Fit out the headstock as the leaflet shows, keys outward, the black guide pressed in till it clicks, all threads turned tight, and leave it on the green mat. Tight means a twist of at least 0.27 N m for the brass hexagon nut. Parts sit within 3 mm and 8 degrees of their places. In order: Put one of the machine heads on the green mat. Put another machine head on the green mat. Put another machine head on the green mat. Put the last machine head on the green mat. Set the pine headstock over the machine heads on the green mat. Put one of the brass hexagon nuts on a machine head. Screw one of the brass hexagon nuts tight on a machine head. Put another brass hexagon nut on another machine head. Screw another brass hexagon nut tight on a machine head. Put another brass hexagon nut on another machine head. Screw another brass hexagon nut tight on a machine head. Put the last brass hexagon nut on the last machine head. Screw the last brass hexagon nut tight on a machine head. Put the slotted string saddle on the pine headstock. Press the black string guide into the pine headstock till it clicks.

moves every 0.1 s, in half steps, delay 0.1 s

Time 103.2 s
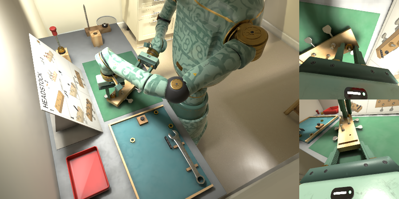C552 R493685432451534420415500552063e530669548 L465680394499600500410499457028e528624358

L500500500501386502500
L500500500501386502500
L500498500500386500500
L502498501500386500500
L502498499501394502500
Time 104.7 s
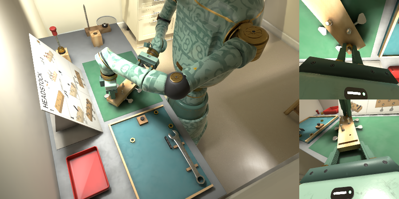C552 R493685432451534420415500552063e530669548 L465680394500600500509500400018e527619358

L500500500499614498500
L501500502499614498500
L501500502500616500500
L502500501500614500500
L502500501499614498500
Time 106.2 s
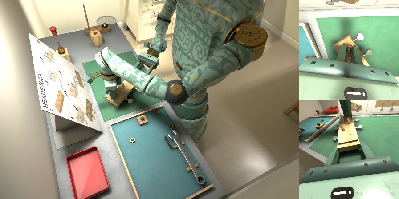C552 R494685432451534420415500552063e530669548 L465680394500600499491501600018e529631361

L502500499500606500500
L500500500500566500500
L500500500499524498500
hold
L500500500500500500500
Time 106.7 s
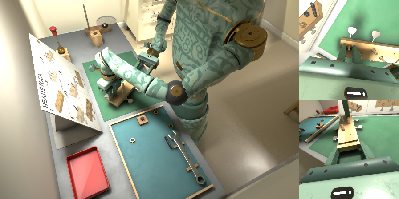C552 R494685432451534420415500552063e530669548 L465680394500600500559500581018e530633363

hold
L500500500500500500510
hold
L502500499501492502500
L502498499501452502500
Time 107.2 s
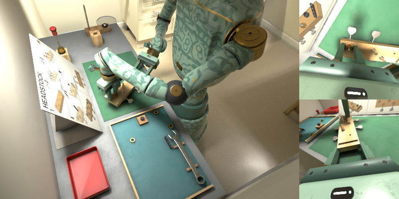C552 R493685432451534420414500552063e530669548 L465680394500600500558500581028e529633363

L502498499500410500500
L500498500500390500500
L500500500501386502500
L500500500499386502500
L502498499500386500500
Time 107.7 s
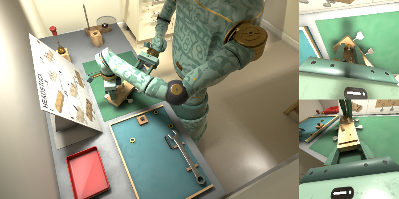C552 R493685432451534420414500552063e530669548 L465680394499600500477500597028e529631361

L501498502500386500500
L500498500501386502500e499492496
L500500500501386502500
L502500499500386500500
L502498499500386500500
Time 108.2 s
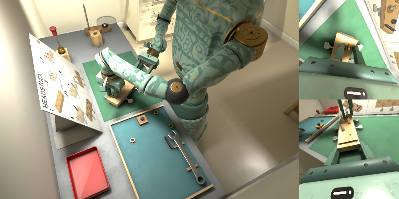C552 R494685432451534420414500552063e530669548 L465680394499600500404500530028e529628360

L500498500501386502500
L500500500501386502500
L500498500501386502500
L502498499500386500500
L502498499502386499500
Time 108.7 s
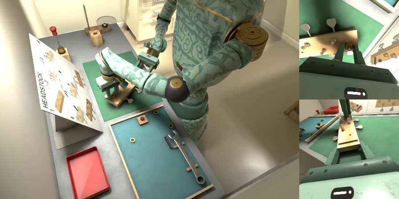C552 R493685432451534420414500552063e530669548 L465680394499600499427499432028e528624358

L500500500502386501500
L500500500501384502500
L502498499500384500500
L502498501500394500500
L500498500501432502500
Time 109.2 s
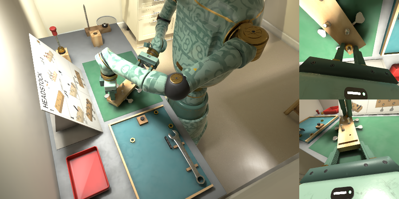C552 R493685432451534420414500552063e530669548 L465680394500600499512500401028e527619357

L500500500500474500472
hold
hold
hold
L501498502500508500500
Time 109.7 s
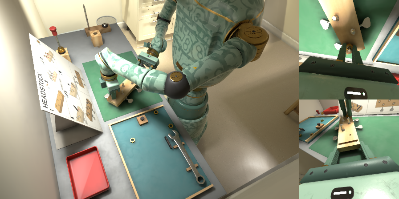C552 R494685432451534420414500552063e530669548 L465680394500600499541499409018e527617357

L501498502500548500500
L501500502500588500500
L502500499502610499500
L502498499501614498500
L500498500499614498500
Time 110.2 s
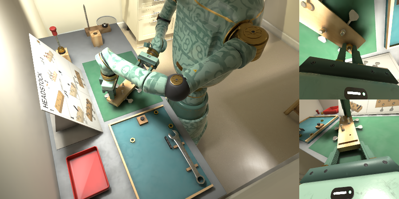C552 R494685432451534420414500552063e530669548 L465680394499600500478500402018e528620357

L501500502498614501500
L501500502500614500500
L502500499499616498500
L500500500499614498500
L500500500499614498500
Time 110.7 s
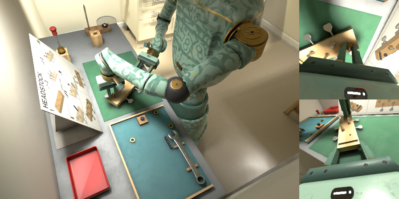C552 R493685432451534420415500552063e530669548 L465680394500600500405500470018e528625359

L500500500500614500500
L502500499500616500500
L502500499498616501500
L500498500498614499500
L501498502498614499500
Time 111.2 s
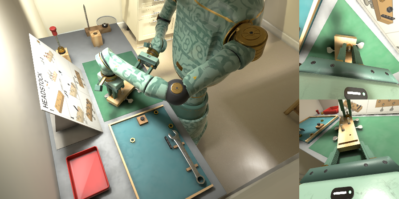C552 R493685432451534420415500552063e530669548 L465681394499600500426500568018e529629360

L501500502499614498500
L501500502499614498500
L501500502499614498500
L500500500500616500500
R500500500500500500500 L500500500500468500500
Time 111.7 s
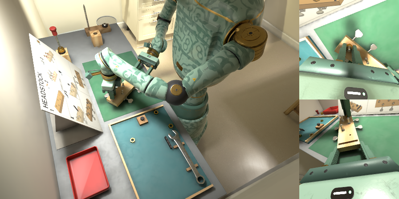C552 R494685432451534420415500552063e530669548 L465681394500600499510501600018e529632362

hold
hold
hold
hold
L500498500500498500510
hold
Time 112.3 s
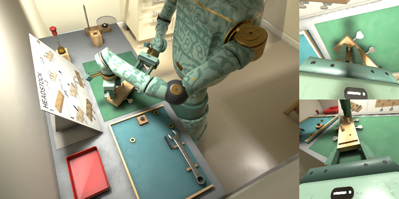C552 R493685432451534420415500552063e530669548 L465681394500600499496501600018e529632362

hold
hold
hold
hold
L502500499500486500500
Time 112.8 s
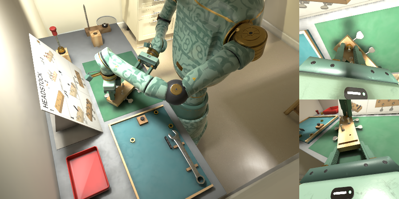C552 R493685432451534420415500552063e530669548 L465680394500600499495501600028e529632362

L502500499501450502500
L500500500501420502500
L501500502500408500500
L501500502500404500500
L500498500501404502500
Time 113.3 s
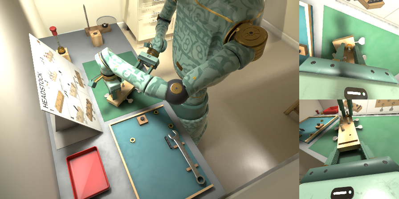C552 R493685432451534420415500552063e530669548 L465681394500600499442500581028e529630361

L500498500501418502500
L502500499500456500500
L502500499500486500472
hold
hold
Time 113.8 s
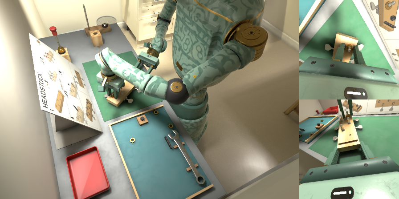C552 R494685432451534420415500552063e530669548 L465681394499600500411500546018e529628360

hold
L500498500500506500500
L500498500499520498500
L500498500499532498500
L500498500500538500500
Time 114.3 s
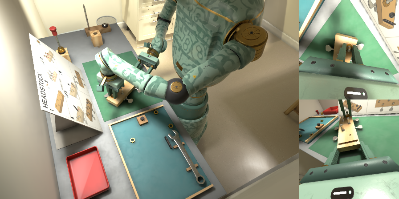C552 R493685432451534420415500552063e530669548 L465681394500600500415500553018e529628360

L502500499500540500500
L502500499500538500500
L501498502500534500500
L501498502500526500500
L500498500500518500500
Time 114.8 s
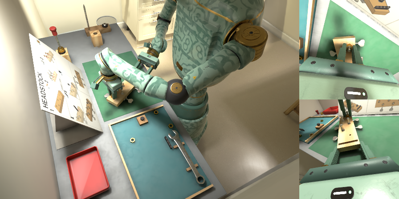C552 R493685432451534420415500553063e530669548 L465681394499600500436500577018e529629360

L502500499500514500500
L502498499500514500500
L502498499500514500500
L500498500499514498500
L500500500499514498500
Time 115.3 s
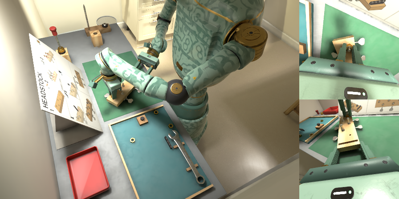C552 R493685432451534420415500552063e530669548 L465681394499600500446500584019e529630360

L501498502500514500500
L502498499500514500500
L502498499500514500500
L502500499500514500500
L501500502500514500500
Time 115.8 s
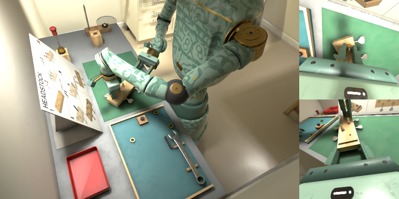C552 R493685432451534420415500552063e530669548 L465681394500600500455500589019e529630361

L501498502500516500500
L502498499500516500500
L502498499500514500500
L502500499500514500500
L500498500500514500500
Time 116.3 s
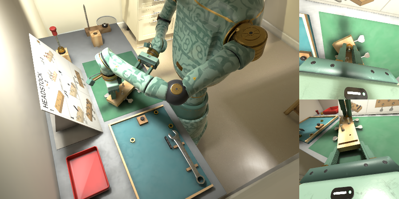C552 R493685432451534420415500552063e530669548 L465681394499600500466500594019e529631361

L500498500499516498500
L502498499498516499500
L502498499500514500500
L502500499500514500500
L500500500500516500500
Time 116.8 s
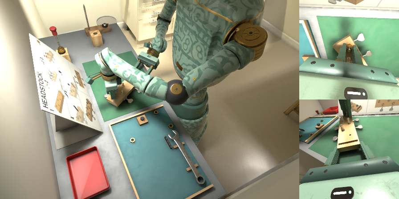C552 R493685432451534420415500552063e531669548 L465681394500600500476500597019e529631361

L500498500500516500500
L502498499498514501500
L502498499498514501500
L502500499499516498500
L500500500499516498500
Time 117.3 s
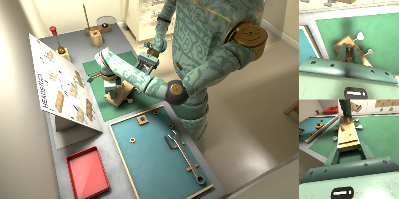C552 R493685432451534420415500552063e531669548 L465681394499600500487500599019e529631361

L500498500500516500500
L502498499500516500500
L502498499500514500500
L502498499500514500500
L500498500500516500500
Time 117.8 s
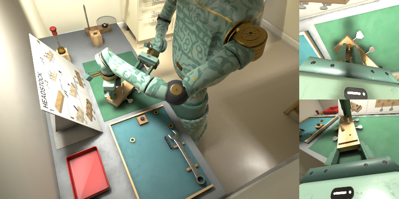C552 R493685432451534420415500552063e531669548 L465681394500600500498500600019e529632361

L500498500500516500500
L502498499500496500500
hold
hold
hold
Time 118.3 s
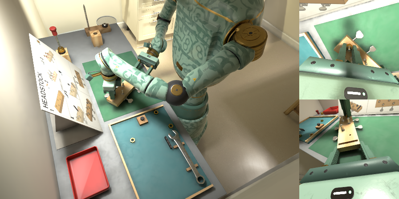C552 R493685432451534420415500552063e530669548 L465681394499600500500500600019e530632361

hold
L500500500500500500510
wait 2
L501498502
L501490502
L500466500
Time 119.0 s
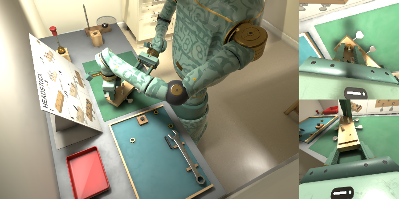C552 R493685432451534420415500552063e530669548 L465681394500600500500500600029e529632361

L510448497500492500500
L532452489500466500500
L557470481500442500500
L572490475500426500500
L578506473501418498500
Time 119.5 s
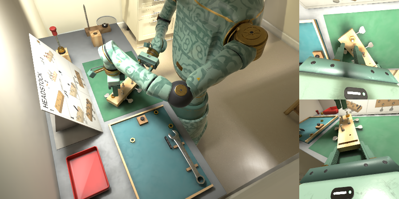C552 R493685432451534420415500552063e530669548 L471671392499600500478500598029e532626353

L580512474501416498500
L580512474501416498500
L582512474501416498500
L580514472501416498500
L580514472499416498500
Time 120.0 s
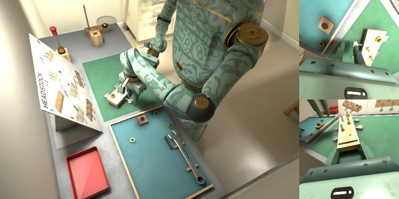C552 R493685432451534420415500552063e530669548 L489673386499600500422499563029e546622337

L580512474499418498500e562492461
L578512475501418498500
L570512477502426499500
L555510481499442498500
L538506488499460498500
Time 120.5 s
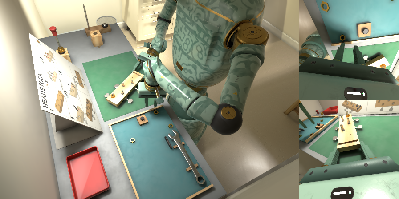C552 R493685432451534420415500552063e530669548 L509676379499600500400499494029e563619327

L519502495
hold
hold
hold
L498520501
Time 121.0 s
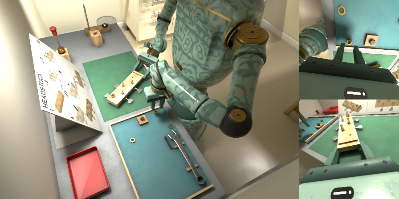C552 R493685432451534420415500552063e530669548 L516677376500600500404500470029e567619325

L499538502
L501546502
L500542500500498500500
L500528500
L502512499500500500472
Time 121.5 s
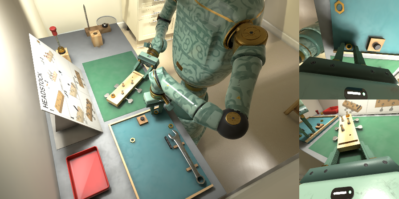C552 R493685432451534420415500552063e530669548 L515687377500600500405500470029e567624326

hold
hold
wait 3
L500496500
L500474500
L499448502500498500500
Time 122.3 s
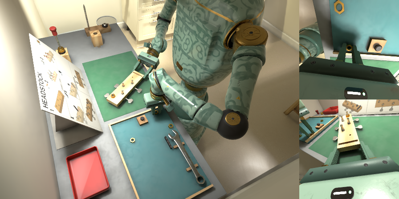C552 R493685432451534420415500552063e530669548 L515687377500600500405500470018e567624326

L495426503500490500500
L488418507500478500500
L471440514500452500500
L457472524500428500500
L450494528500416500500
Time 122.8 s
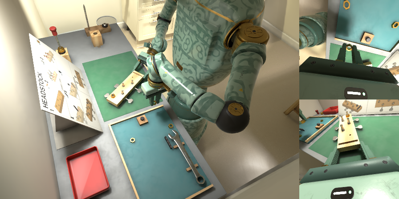C552 R493685432451534420415500553063e530669548 L511670379500600500415500447018e562614326

L450498528500412500500
L450498528500410500500
L450498528501412502500
L450498528501412502500e454488531
L449500526499410502500
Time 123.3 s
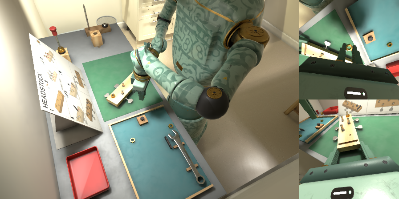C552 R493685432451534420415500552063e530669548 L499670386501600500472500404018e548608333

L451500526499412502500
L450498528501412502500
L450498528501412502500
L450498528501412502500
L451500528501414502500
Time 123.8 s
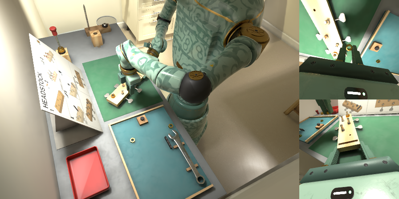C552 R493685432451534420415500552063e530669548 L484670394500600500558500419018e536603343

L455504525500420500500
L467514517500442500500
L482522509499468502500
L495516503499486502500
L501506502
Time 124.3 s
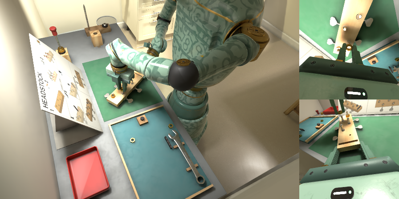C552 R493685432451534420415500552063e530669548 L475673398501600500591499458018e529601352

hold
hold
L500500500
L501502502
L499506504
L499510502
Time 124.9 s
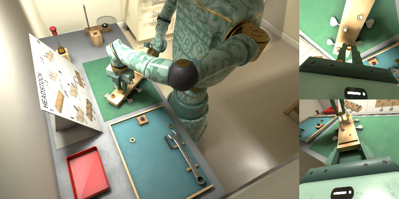C552 R493685432451534420415500552063e530669548 L475674399500600500591500460018e529602353

L500510500
L502510499
L502510499
L500512500
L500510500
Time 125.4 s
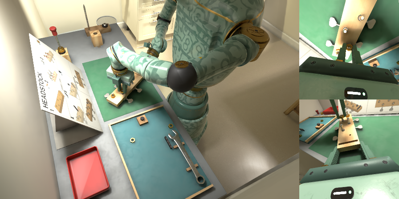C552 R493685432451534420415500552063e530669548 L475677399500600500591500460018e528603353

L501508502
L500506500
L500506500
L500504500
L500504500
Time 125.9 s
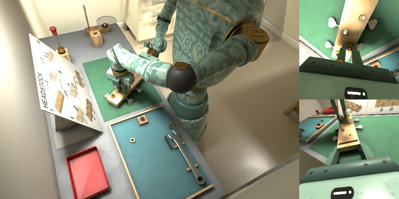C552 R493685432451534420415500552063e530669548 L475679399500600500591500460018e528605353

L500498500
hold
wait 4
L500500500500546500500
L500500500500592500500
L500500500502612499500
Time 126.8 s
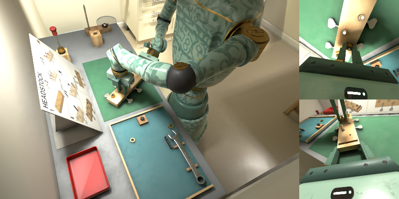C552 R493685432451534420415500552063e530669548 L475679399500600500586500449018e528606353

L500500500500614500500
L500500500500616500500
L501500502500614500500
L501500502500616500500
L501500502500616500500
